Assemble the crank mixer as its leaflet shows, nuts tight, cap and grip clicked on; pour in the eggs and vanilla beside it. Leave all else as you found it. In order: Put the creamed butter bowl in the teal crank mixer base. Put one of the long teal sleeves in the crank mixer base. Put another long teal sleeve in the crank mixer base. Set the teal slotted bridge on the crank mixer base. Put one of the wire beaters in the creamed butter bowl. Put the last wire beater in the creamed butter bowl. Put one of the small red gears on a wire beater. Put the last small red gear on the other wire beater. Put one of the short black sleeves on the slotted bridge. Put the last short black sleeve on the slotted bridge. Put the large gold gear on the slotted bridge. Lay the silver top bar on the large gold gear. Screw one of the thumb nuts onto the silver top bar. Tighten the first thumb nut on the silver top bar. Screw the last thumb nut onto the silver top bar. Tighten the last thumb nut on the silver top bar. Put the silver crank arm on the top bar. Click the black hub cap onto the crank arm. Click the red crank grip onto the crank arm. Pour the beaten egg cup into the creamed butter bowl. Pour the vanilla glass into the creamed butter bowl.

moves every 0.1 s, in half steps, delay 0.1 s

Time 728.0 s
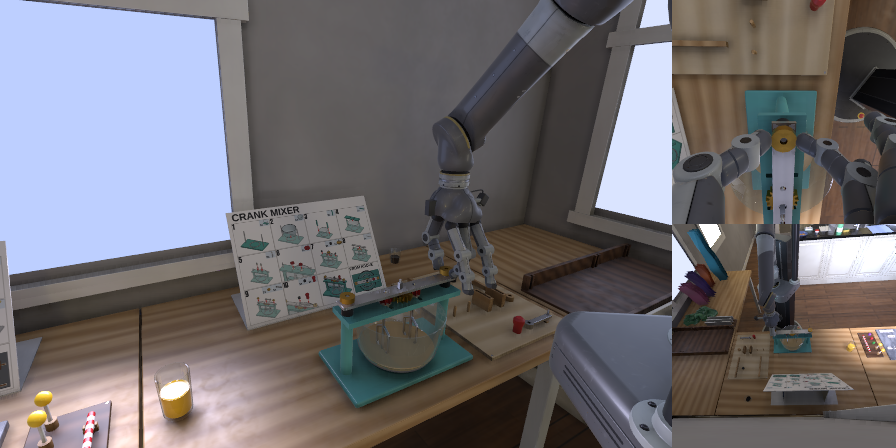C519 R560585428502600497546496411027t500474676i530595676m500524678r470595676e591454360

R502500500500404498500i500507497r500507497
R502500500500404498500i500518490r500518490
R500500500500404500500i500520488m500501500r500520489
R500498500500402500500i500518488r500518488
R502498500500402498500i500513490r500512490
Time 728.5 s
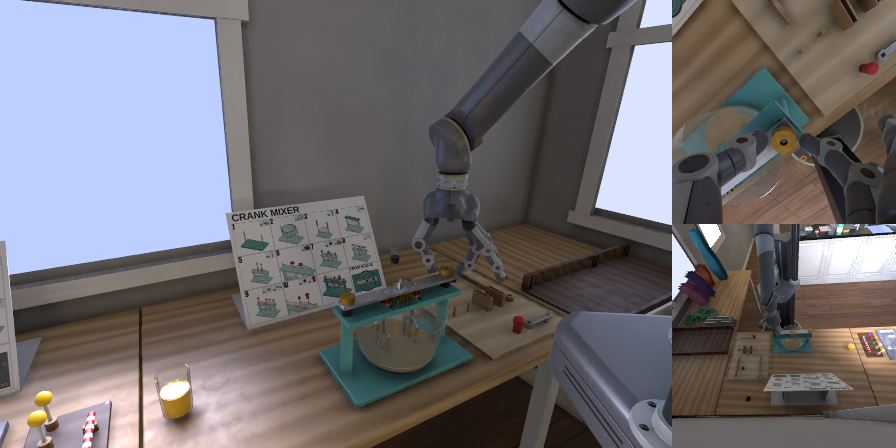C519 R560585428504600500598496481034t500470676i530610668m500528678r470610668e594454361

R502498498500404498500i500509493r500505496
R500500498500404500500r500503497
R500500500500402500500r500504497
R502500500500404500500i500501499r500505496
R502500500500404500500r500505496
